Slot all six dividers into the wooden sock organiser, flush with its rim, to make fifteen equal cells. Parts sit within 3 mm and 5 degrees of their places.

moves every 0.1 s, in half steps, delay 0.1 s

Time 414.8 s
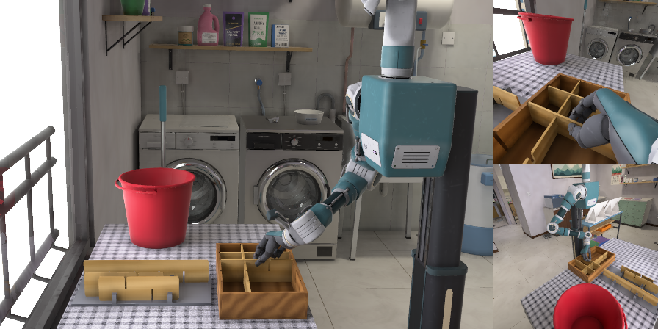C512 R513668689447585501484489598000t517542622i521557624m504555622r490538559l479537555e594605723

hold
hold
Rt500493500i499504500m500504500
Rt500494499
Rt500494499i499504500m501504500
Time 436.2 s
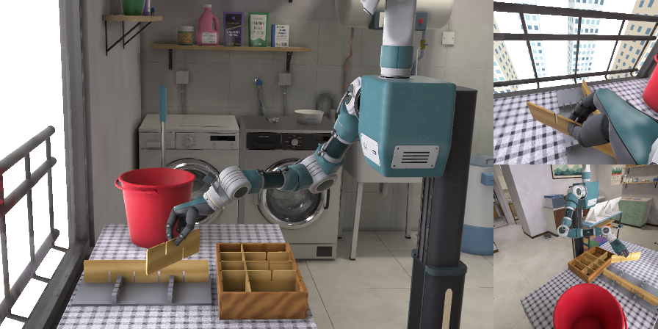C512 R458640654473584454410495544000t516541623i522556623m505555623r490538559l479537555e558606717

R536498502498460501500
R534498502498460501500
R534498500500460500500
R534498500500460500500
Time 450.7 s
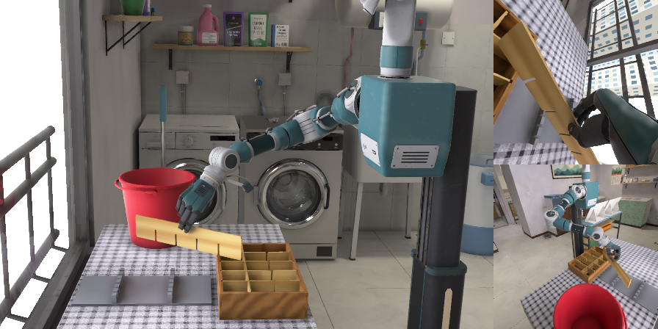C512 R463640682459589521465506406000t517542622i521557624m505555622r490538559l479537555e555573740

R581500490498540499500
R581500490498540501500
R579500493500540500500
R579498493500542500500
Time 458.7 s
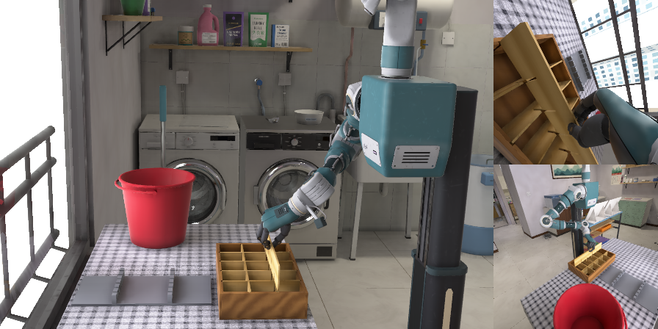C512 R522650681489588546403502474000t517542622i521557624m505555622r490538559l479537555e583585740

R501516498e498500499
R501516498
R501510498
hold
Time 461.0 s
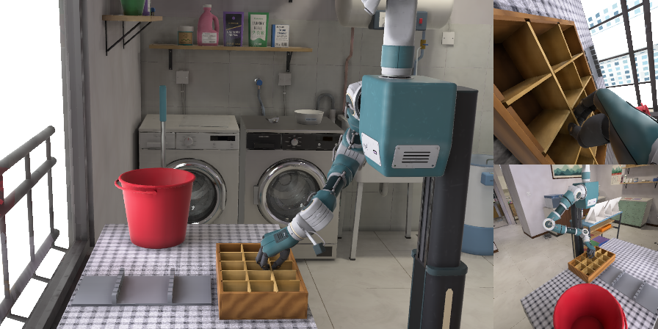C512 R522669681489588546403502474000t517542622i521558624m505556622r490538559l479537555e586593734

Rt499492500i499504499m501504499
Rt499495502i501504500m499504501
Ri501501501m499503502
Rt499499502i501497500m498500501
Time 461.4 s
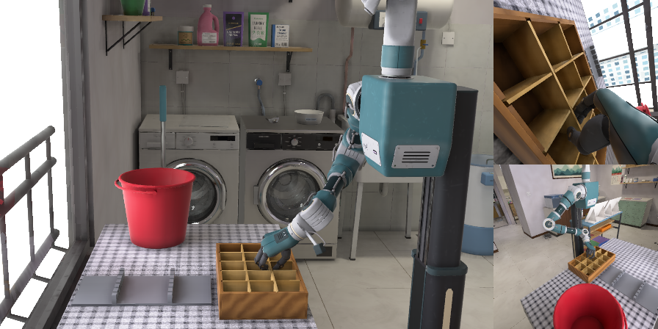C512 R523669681489588546403502474013t516534622i520563623m506561622r490538559l479537555e586593734

Rt499499501i500496500m499499501
Ri500498500m499499501
Rt500499501
Ri500500501m500500501
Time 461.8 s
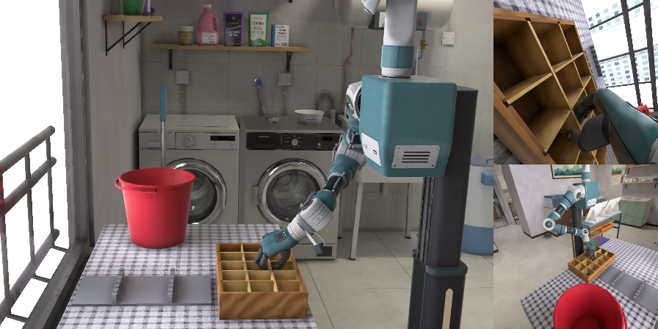C512 R523669681489588546403502474014t515532624i521561624m504562624r490538559l479537555e586593734

Ri500501501
R501494498t500496500i500505501m500504501r500495514l502496511
R499470498t500491500i500510501m500510501r499511550l500506539
R501442502t500486500i500514500m500514500r496541560l493540552
R505418515t500485500i500514500m500514500r497547542l492544539e481440539
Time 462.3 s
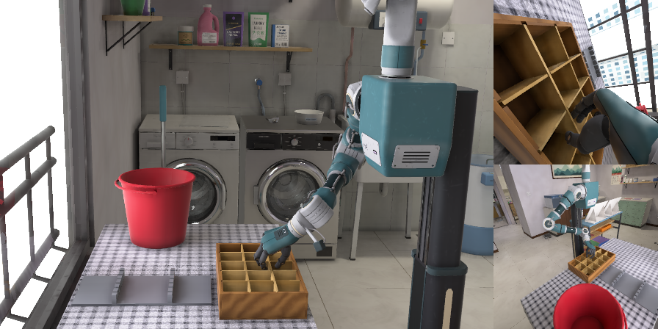C512 R522665681489588546403501474028t515526625i521568626m504569626r490537594l480536583e586592735

R511406536t500490500l495537513e472404552
R517410564r500512502l499513500e461356564
R521424583l500507500
R522436585
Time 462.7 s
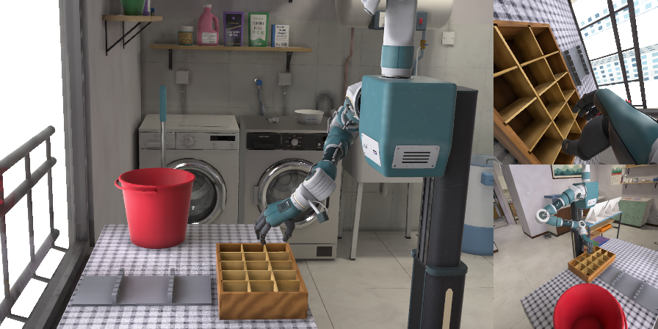C512 R525647691489588546403501474051t515514625i521580625m504580626r487580622l473580609e581573745

R521442577
R518448568e418332483
R516460558
R508474541502502499500
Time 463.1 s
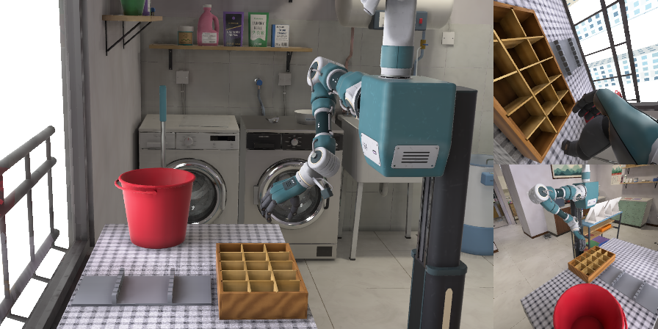C512 R529636707489588545404501473052t515513625i521580625m504580626r487581622l472583610e564535748

R506488519
hold
hold
hold
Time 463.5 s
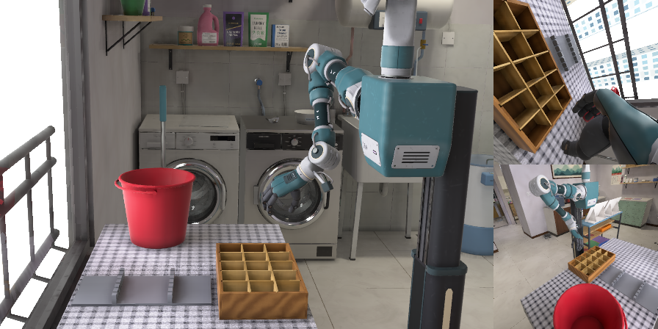C512 R529634711489588546403502474052t515513625i521580625m504580626r487581622l473583610e560524746

hold
hold
hold
hold
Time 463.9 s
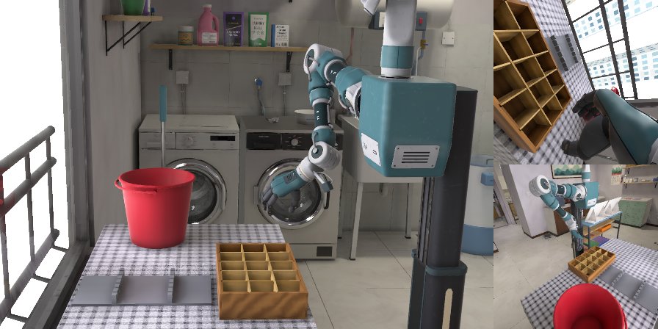C512 R529634711489588546403502474052t515513625i521580625m504580626r487581622l473583610e560524746

hold
hold
hold
hold
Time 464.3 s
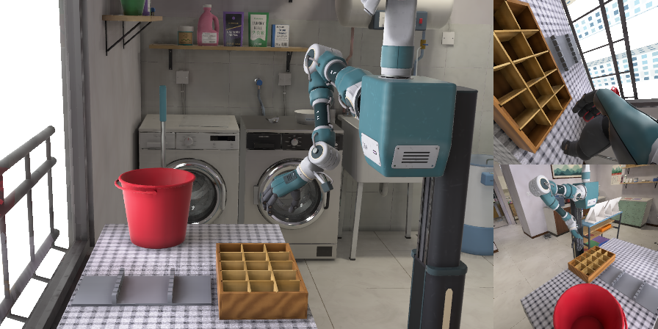C512 R529634711489588546403502474052t515513625i521580625m504580626r487581622l473583610e560524746

done
